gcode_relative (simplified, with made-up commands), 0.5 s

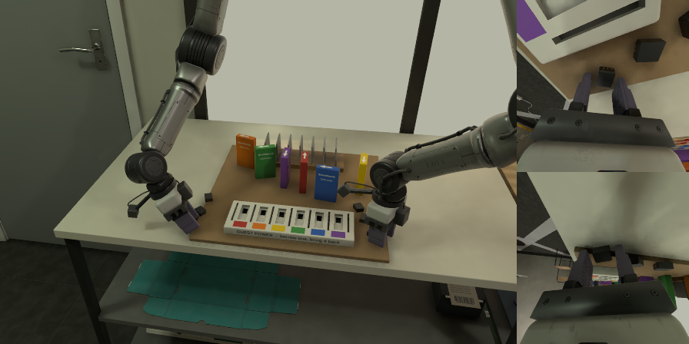R 313 -208 24, -25 43 -87, -70 -70 -15, 38. L 98 192 23, 0 0 -100, -100 8 0, 36. Base. Camera 887 405 692, -69 -49 -54, -57 82 -1

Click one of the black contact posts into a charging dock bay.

T1 G91 G1 X-0.3 Y0.1 Z-0.2 A0.0 B0.0 C0.0 S0.3
T2 G91 G1 X0.2 Y0.3 Z0.0 A0.0 B0.0 C0.0 S0.0
